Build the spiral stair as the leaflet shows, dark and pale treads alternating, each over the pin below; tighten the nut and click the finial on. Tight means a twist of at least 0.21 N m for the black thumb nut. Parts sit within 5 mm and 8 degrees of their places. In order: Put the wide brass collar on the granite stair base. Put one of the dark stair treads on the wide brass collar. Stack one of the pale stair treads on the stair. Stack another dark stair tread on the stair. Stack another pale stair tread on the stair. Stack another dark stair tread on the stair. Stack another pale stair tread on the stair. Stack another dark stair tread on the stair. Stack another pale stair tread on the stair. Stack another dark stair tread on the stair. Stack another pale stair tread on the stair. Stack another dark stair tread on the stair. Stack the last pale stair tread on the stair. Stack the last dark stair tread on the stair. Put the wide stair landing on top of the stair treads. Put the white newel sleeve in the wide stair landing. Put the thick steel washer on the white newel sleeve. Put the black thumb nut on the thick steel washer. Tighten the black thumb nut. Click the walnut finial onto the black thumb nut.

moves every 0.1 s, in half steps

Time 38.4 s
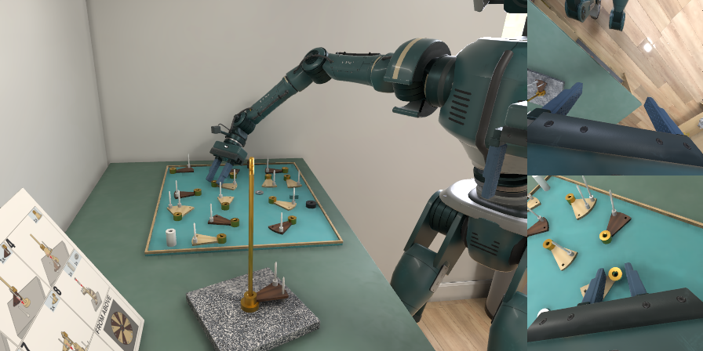C522 R464622535459574447421500561034e542533553 L590556361499600500564500423110e653523327

hold
hold
hold
hold
hold
R502470501
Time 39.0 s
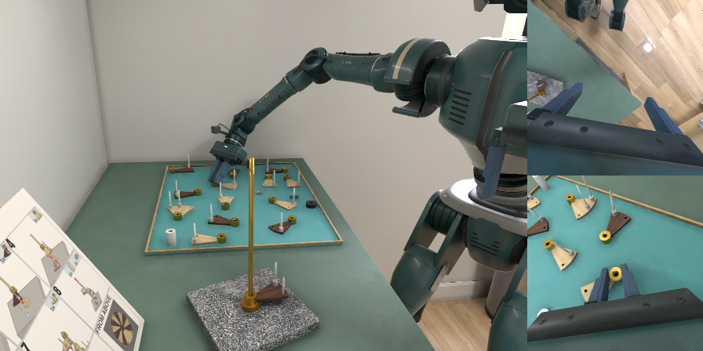C522 R464622535460574447421501561021e542533553 L590556361499600500564500423110e653523327

R501436498
R506416481499496502500
R511414457497490503500
R516426432495484503500
R521440415492480503500
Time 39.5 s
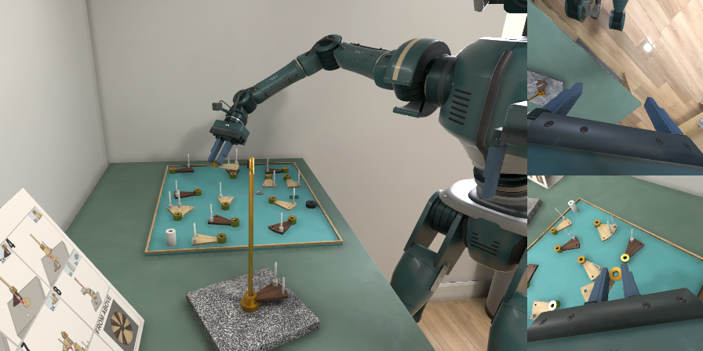C522 R467601524463572442416500554021e551524558 L590556361499600500564500423110e653523327

R521448405490478505500
R522448403490478505500
R524448405490478505500
R524450405492478503500
R524450405492478503500
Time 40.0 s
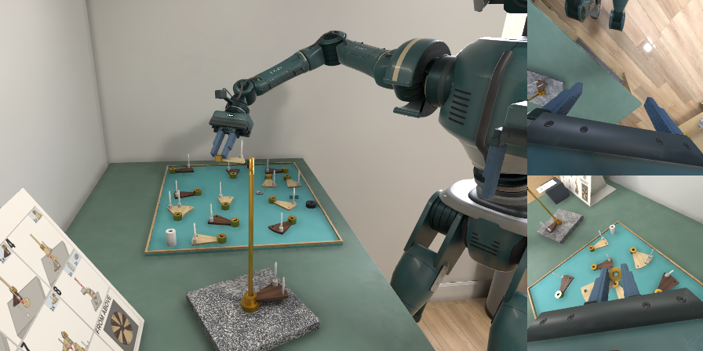C522 R473587497473566430406500535021e553521559 L590556361499600500564500423110e653523327

R522448403492476501500
R524448405494476500500
R524450405496478502500
R523450406497480500500
R523450406498478499500
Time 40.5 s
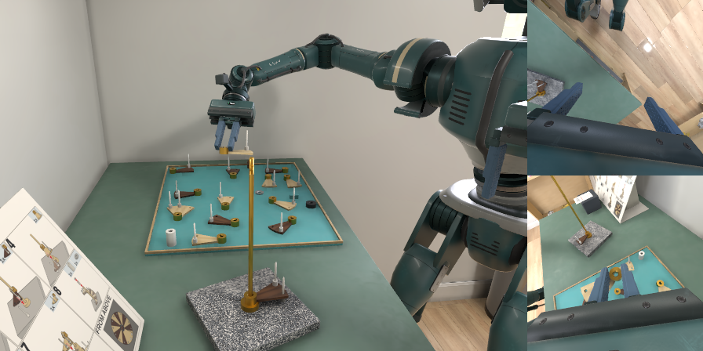C522 R480573471489563423401500515021e547523556 L590556361499600500564500423110e653523327

R521452408500478500500
R523452409503480500500
R523450409506480500500
R523450409507478501500
R523452409507478501500e435542428
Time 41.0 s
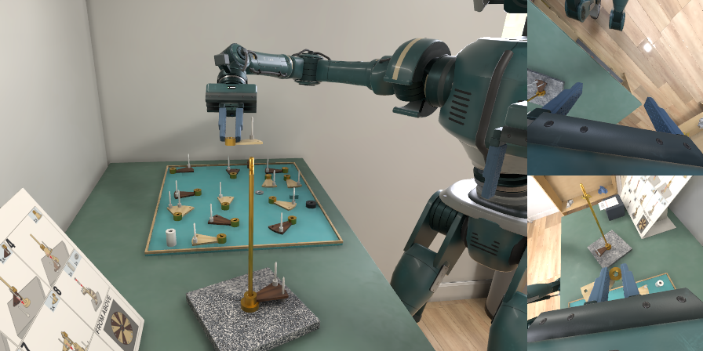C522 R486560446505566425400500494021e534535545 L590556361499600500564500423110e653523327

R521452408507480501500e439528421
R521450408507480501500
R523454409509480502500
R524458407509480502500
R524464405507480501500
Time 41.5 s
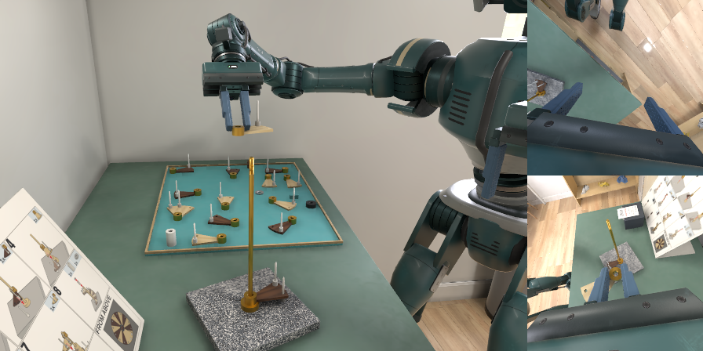C522 R492547420518572433403500475021e518539519 L590556361499600500564500423110e653523327

R524470402504480501500
R525478400503482503500
R526488399503482503500
R525496400502484501500
R521502415500488500500
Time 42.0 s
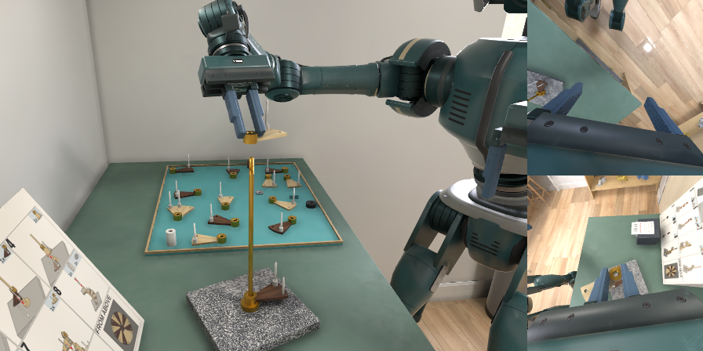C522 R499544393528575440409500458021e513536489 L590556361499600500564500423110e653523327

R515504436499490502500
R509502465
hold
hold
hold
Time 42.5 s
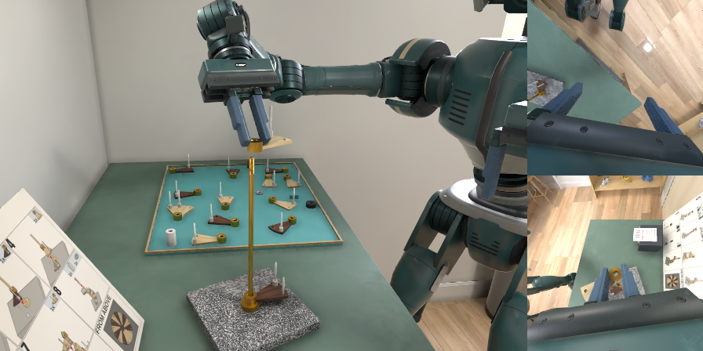C522 R500544387529574440410500456021e513535481 L590556361499600500564500423110e653523327

hold
hold
R497502510
R493506518
R493508520
R495510515
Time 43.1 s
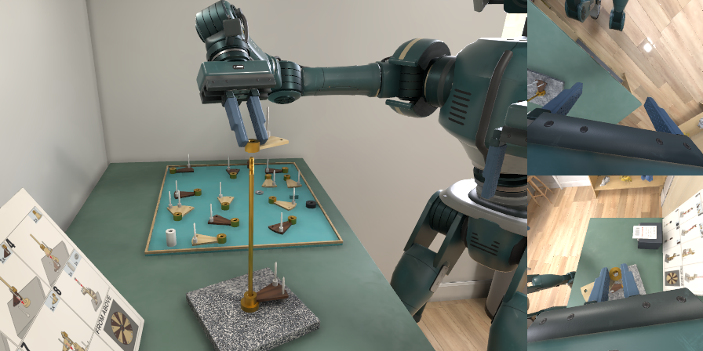C522 R499545390529574440410499456021e513536484 L590556361499600500564500423110e653523327

R496512507
R499510502
R500508500
R500510500
R500510500
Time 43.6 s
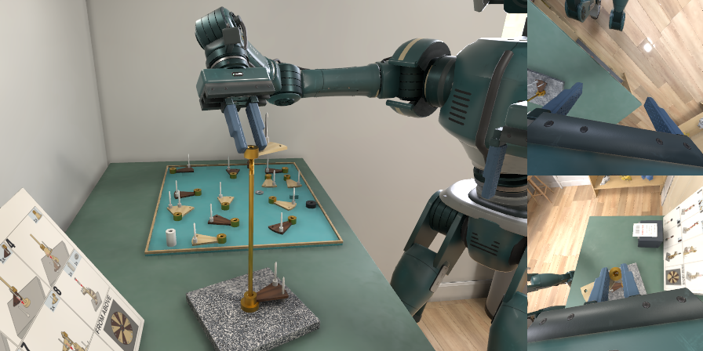C522 R499548391529574440410500456021e513537485 L590556361499600500564500423110e653523327

R500512500
R500514500
R500518500
R500526500
R500538500
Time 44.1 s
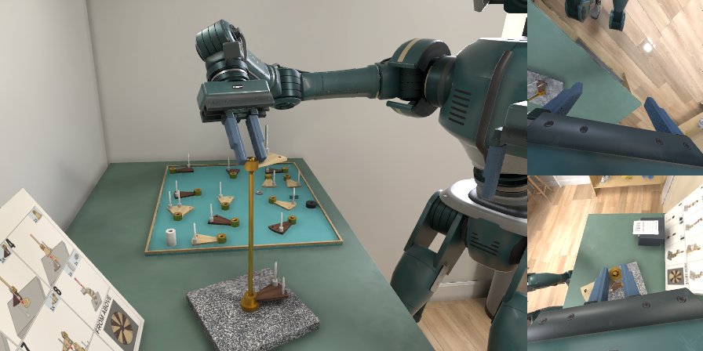C522 R499554391529574440410500456021e513540486 L590556361499600500564500423110e653523327

R500556500
R499570502
R497582500
R500586500
R500590500
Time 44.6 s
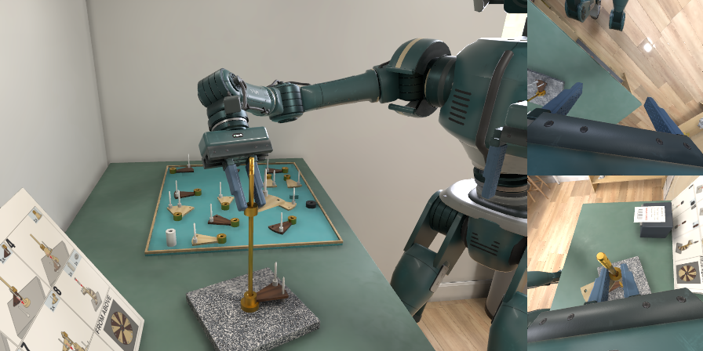C522 R499575391530574440410500456021e514549489 L590556361499600500564500423110e653523327

R500590500
R499588502
R497586500
R498576499
R498562499500500500500
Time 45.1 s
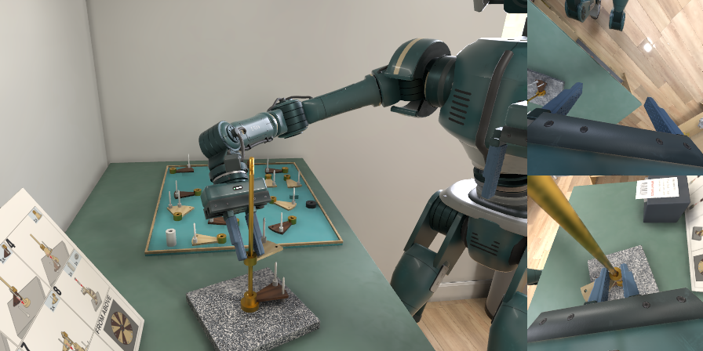C522 R499597391530574440411500455021e517559490 L590556361499600500564500423110e653523327

R499548502
R499534502
R499528502
R498526499
R498532499
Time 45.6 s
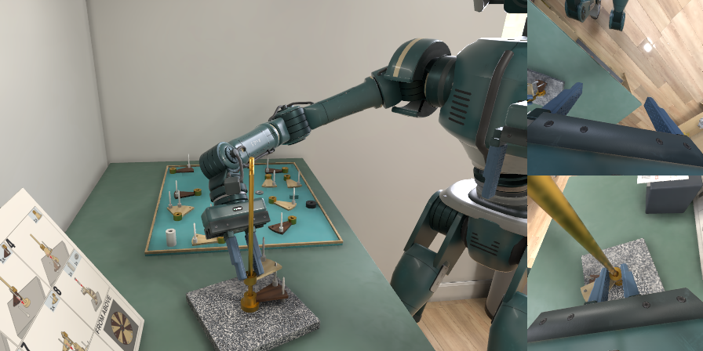C522 R499606391530574440411500455021e519563489 L591556361499600500564500423110e653523327

R498538499
R497536500
R497528500
R498516499
hold
hold
